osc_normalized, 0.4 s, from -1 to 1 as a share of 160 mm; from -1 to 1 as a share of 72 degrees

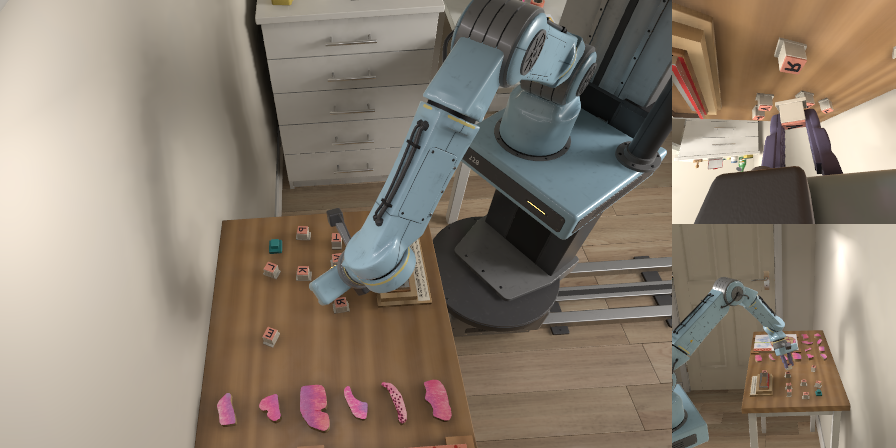R 631 48 79, 3 -50 -87, 100 5 0, 21. Base. Camera 875 426 809, -33 -52 -79, -81 58 -4

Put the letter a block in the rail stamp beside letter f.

[-0.634, -0.074, 0.003, -0.008, -0.002, -0.342, 1.00, 0.000, 0.000, 0.000]
